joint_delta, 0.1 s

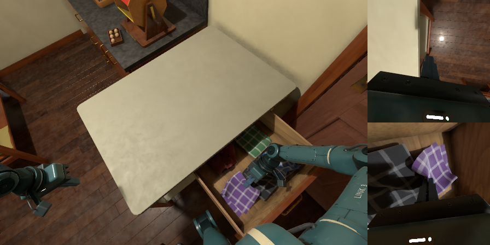R joints -5 76 -57 83 131 -47 -38, 164 -391 685, -13 61 -78, 3 79 61, 3. L joints 74 36 -76 93 83 -87 50, 490 124 957, 0 -17 -99, 10 98 -17, 0. Torso joints 432. Base. Camera 209 -175 1505, 41 -17 -90, -56 -83 -9

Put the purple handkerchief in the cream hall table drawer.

R500502501500501499499517 B500500500
